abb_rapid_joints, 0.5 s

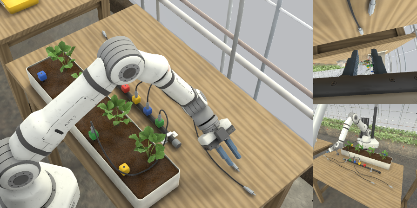R joints 48 49 98 -82 51 -32, 341 -577 99, -41 -70 -58, 80 -58 15, 25. Torso joints 511. Base. Camera -438 -504 1252, 62 15 -77, 24 -97 1
MoveAbsJ [48.4,48.6,97.9,-82.1,51.2,-31.9], vmax, fine, tool0;
g_MoveTo 25.0;
Set_torso [510.5];
Set_base [0.0,0.0,0.0];

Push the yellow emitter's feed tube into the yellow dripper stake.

MoveAbsJ [50.9,53.9,97.1,-89.0,49.9,-36.6], vmax, fine, tool0;
Set_base [-0.2,0.0,0.0];
